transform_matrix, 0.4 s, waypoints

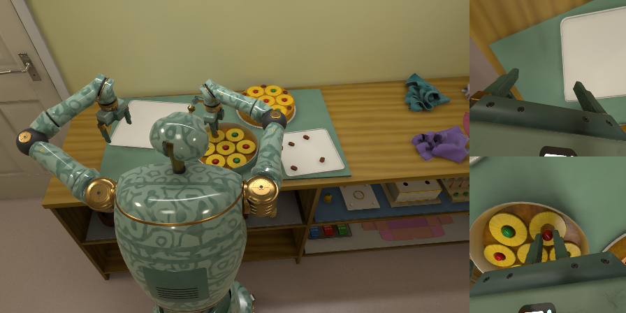R 597 -63 64, -2 -2 -100, 97 -25 -2, 21. L 487 307 167, 0 1 -100, 89 -46 0, 110. Base. Camera -464 -190 1078, 67 3 -75, 2 -100 -2
right matrix: 0.254 0.967 -0.022 0.597 0.967 -0.255 -0.019 -0.063 -0.024 -0.017 -1.000 0.064; gripper: 0.021
left matrix: 0.463 0.886 -0.002 0.487 0.886 -0.463 0.007 0.307 0.005 -0.005 -1.000 0.167; gripper: 0.110
base: 0.000 0.000 0.000

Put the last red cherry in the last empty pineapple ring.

right matrix: 0.254 0.967 -0.018 0.598 0.967 -0.254 -0.007 -0.062 -0.012 -0.016 -1.000 0.062; gripper: 0.019
left matrix: 0.463 0.886 0.003 0.486 0.886 -0.463 0.006 0.307 0.007 0.000 -1.000 0.167
base: 0.000 0.000 0.001
